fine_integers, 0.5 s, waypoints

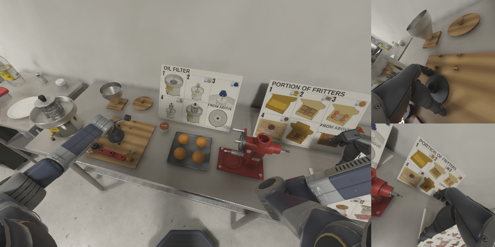R 358 -476 1072, 0 0 -100, 91 -42 0, 96, tips 15 -12 123, 21 106 124, 4 106 125, -13 107 122, -28 104 102. L 603 371 844, 0 0 -100, -86 -51 0, 96, tips 15 9 124, 24 -103 125, 6 -103 125, -10 -40 66, -21 -39 59. Base. Head 0 50. Camera 111 0 1525, 64 0 -77, 0 -100 0
35792,-47565,107159,-26456,-16877,16,9600,1497,-1204,12306,2110,10565,12424,396,10633,12532,-1254,10669,12163,-2814,10436,10223,60295,37100,84403,27269,-15586,-36,9600,1521,949,12389,2420,-10309,12523,620,-10320,12491,-1002,-4007,6577,-2107,-3948,5937,0,0,0,22,8705

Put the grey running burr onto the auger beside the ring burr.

35767,-47560,107146,-26449,-16873,6,9600,1492,-1200,12307,2113,10562,12425,393,10631,12533,-1256,10666,12164,-2816,10434,10224,60272,37069,84329,27262,-15576,-25,7211,1521,-351,12389,2389,-9071,12558,617,-9013,12579,-1006,-4021,6528,-2153,-3952,5872,1,4,0,22,8705
